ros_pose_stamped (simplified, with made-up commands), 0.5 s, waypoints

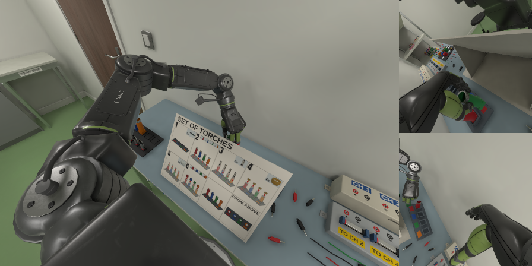R 489 -130 531, -1 -1 -100, 86 50 -1, 96, tips 15 -12 123, 21 106 124, 4 106 125, -13 107 122, -28 104 102. L 473 199 156, 3 -1 -100, 44 90 0, 21, tips 16 -30 124, 24 -64 125, 6 -68 125, -10 -43 56, -22 -42 51. Base. Head 38 47. Camera 87 50 620, 54 42 -73, 62 -79 0
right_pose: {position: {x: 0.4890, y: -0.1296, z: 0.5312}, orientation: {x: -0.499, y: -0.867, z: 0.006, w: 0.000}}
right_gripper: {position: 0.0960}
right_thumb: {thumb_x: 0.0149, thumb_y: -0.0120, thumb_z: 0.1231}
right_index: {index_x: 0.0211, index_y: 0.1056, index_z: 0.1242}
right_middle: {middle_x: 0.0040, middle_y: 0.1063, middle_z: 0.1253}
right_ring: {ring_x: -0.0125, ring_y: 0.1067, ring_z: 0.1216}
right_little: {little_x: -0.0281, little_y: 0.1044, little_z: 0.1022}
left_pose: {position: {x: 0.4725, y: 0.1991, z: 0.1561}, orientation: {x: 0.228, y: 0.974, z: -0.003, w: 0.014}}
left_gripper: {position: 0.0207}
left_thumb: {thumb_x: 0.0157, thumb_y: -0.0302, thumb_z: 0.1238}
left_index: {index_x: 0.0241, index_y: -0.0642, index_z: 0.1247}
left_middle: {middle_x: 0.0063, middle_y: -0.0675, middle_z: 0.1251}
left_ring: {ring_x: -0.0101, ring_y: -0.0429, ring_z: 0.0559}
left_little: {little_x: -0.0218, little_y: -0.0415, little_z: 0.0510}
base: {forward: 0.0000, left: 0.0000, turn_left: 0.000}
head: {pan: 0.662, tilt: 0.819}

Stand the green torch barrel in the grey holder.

right_pose: {position: {x: 0.4891, y: -0.1307, z: 0.5313}, orientation: {x: -0.499, y: -0.867, z: 0.006, w: 0.000}}
left_pose: {position: {x: 0.5089, y: 0.0637, z: 0.1448}, orientation: {x: 0.264, y: 0.964, z: -0.010, w: 0.020}}
left_gripper: {position: 0.0053}
left_thumb: {thumb_x: 0.0163, thumb_y: -0.0490, thumb_z: 0.1173}
left_index: {index_x: 0.0225, index_y: -0.0573, index_z: 0.1225}
left_middle: {middle_x: 0.0061, middle_y: -0.0554, middle_z: 0.1202}
left_ring: {ring_x: -0.0100, ring_y: -0.0425, ring_z: 0.0558}
left_little: {little_x: -0.0214, little_y: -0.0415, little_z: 0.0512}
base: {forward: 0.0000, left: -0.0001, turn_left: 0.000}
